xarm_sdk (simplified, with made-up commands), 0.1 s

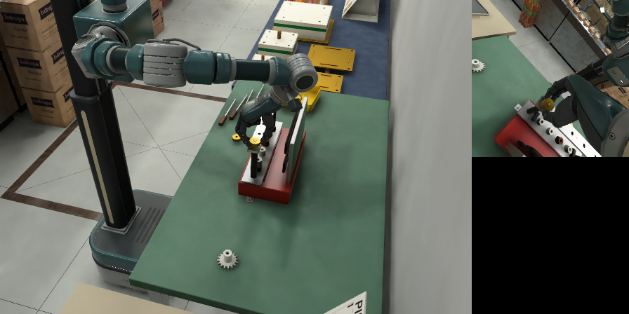R 541 -230 197, 1 0 -100, -97 -25 -1, 22, tips 14 28 124, 24 64 125, 6 65 125, -10 41 58, -22 41 52. Base. Camera 733 -1131 918, -20 74 -65, 96 27 1
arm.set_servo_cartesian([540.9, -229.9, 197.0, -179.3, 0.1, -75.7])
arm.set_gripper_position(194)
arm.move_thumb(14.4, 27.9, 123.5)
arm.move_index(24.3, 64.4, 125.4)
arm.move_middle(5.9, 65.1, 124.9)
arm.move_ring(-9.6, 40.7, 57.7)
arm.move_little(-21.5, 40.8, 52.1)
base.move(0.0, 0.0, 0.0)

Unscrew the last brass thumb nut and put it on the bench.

arm.set_servo_cartesian([541.6, -231.4, 196.9, -179.7, -0.3, -47.3])
arm.set_gripper_position(64)
arm.move_thumb(17.4, 45.1, 119.5)
arm.move_index(22.1, 53.2, 122.6)
arm.move_middle(6.0, 57.4, 121.5)
arm.move_ring(-10.6, 41.6, 56.9)
arm.move_little(-21.4, 41.2, 51.7)
base.move(0.1, -0.1, 0.0)
